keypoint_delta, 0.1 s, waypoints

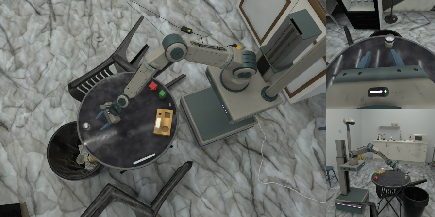R -326 1250 331, -68 63 -37, -47 1 88, 58. Base. Camera 2058, 1 95 32, 100 -1 0

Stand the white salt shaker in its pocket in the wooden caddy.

R445509483472498526498498538 B500500500
